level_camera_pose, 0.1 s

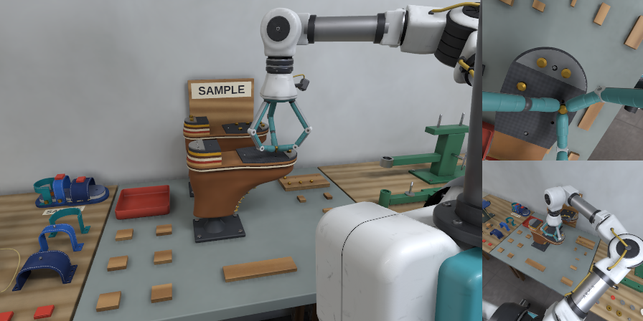R 83 279 696, 0 100 0, 11 0 -99, 9, tips 0 -11 167, 9 6 166, -10 5 167. Base. Camera 485, 0 38 93, 100 0 0
R521570424500600500511500401009t500500500i500500500m500500500 B500500500

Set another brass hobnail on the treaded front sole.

R521571424500600500511500401000t500501499i497499499m502499498
